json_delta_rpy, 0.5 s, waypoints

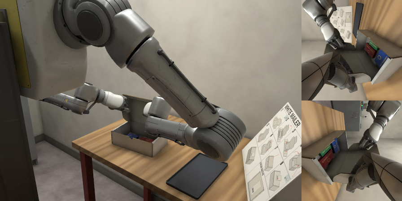R 538 -132 155, 80 -6 -59, 10 99 3, 0, tips 18 42 121, 20 56 123, 7 49 68, -11 47 60. L 535 66 156, 80 10 -59, -14 99 -3, 0, tips 18 -41 122, 20 -55 122, 7 -48 68, -11 -47 60. Base. Camera -362 -635 618, 80 49 -34, 52 -85 1

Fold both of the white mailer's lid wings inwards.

{"right": {"position": {"x": -24.4, "y": 1.4, "z": -26.0}, "rotation": {"roll": 0.2, "pitch": -20.7, "yaw": 0.0}, "thumb": {"thumb_x": 1.1, "thumb_y": 20.4, "thumb_z": -9.8}, "index": {"index_x": 4.9, "index_y": -20.6, "index_z": -14.8}, "middle": {"middle_x": 0.0, "middle_y": 0.0, "middle_z": -0.1}, "ring": {"ring_x": 0.0, "ring_y": 0.1, "ring_z": 0.0}}, "left": {"position": {"x": -26.7, "y": -2.4, "z": -26.0}, "rotation": {"roll": 0.9, "pitch": -20.3, "yaw": -0.3}, "thumb": {"thumb_x": 2.4, "thumb_y": -22.0, "thumb_z": -11.2}, "index": {"index_x": 3.5, "index_y": 17.6, "index_z": -12.8}, "middle": {"middle_x": 0.0, "middle_y": 0.0, "middle_z": -0.1}, "ring": {"ring_x": 0.0, "ring_y": 0.3, "ring_z": -0.2}}, "base": {"forward": -0.1, "left": -0.3, "turn_left": 0.0}}
